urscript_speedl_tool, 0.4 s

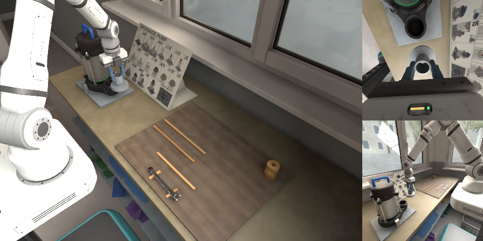R -293 652 995, 0 100 1, 82 -1 58, 39. Base. Camera 809, 0 68 73, 100 1 0

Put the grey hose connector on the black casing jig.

speedl(in_tool([0.178, -0.025, -0.002, 0.00, -0.01, -0.19]), a=5)
rq_move(188)
set_base([0.000, 0.000, 0.000])
